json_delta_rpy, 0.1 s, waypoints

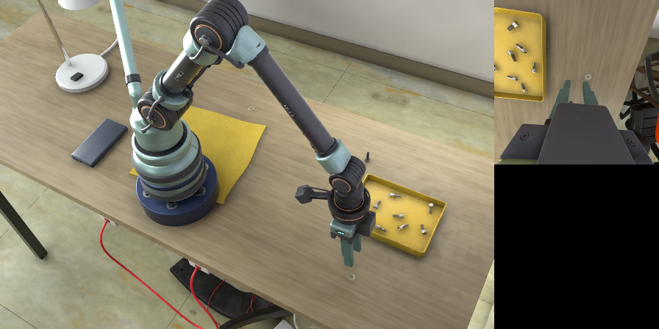R 294 -274 42, 5 -5 -100, -68 -73 0, 24. Camera 76 -763 980, 7 63 -78, 97 -24 -11

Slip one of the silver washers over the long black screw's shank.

{"arm": {"position": {"x": -10.0, "y": -23.6, "z": -22.5}, "rotation": {"roll": 2.8, "pitch": 3.1, "yaw": -2.9}}}
